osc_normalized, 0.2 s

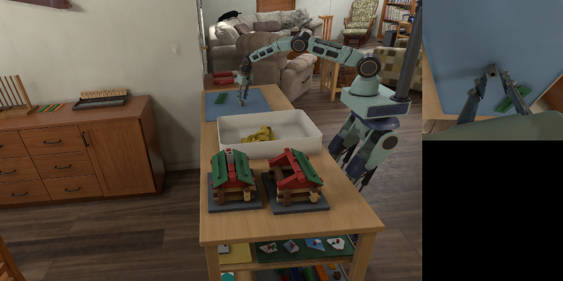R 629 -433 75, 12 -24 -96, 88 47 0, 35. Base. Camera 848 1384 764, 2 -87 -49, -100 3 -9

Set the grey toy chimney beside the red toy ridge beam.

[0.003, -0.014, -0.052, 0.000, 0.000, 0.000, 0.49, 0.000, 0.000, 0.000]
